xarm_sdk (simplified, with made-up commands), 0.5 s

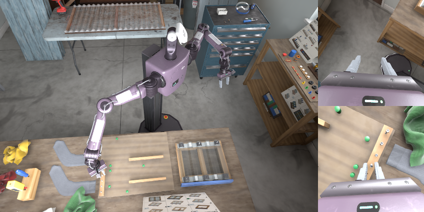R 101 -767 58, 20 -5 -98, -25 -97 0, 21. L 355 386 204, 35 -11 -93, -34 -94 -1, 62. Base. Camera 621 -800 1404, -37 44 -82, 76 65 2
right.set_servo_cartesian([101.2, -767.3, 58.2, -180.0, -12.0, -14.6])
right.set_gripper_position(160)
left.set_servo_cartesian([355.4, 385.6, 204.4, -179.3, -21.9, -19.9])
left.set_gripper_position(479)
base.move(0.0, 0.0, 0.0)

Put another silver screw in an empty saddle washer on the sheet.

right.set_servo_cartesian([100.9, -767.7, 61.2, -180.1, -12.0, -14.7])
right.set_gripper_position(0)
left.set_servo_cartesian([355.3, 385.6, 204.5, -179.3, -21.9, -19.9])
base.move(0.1, 0.0, 0.0)
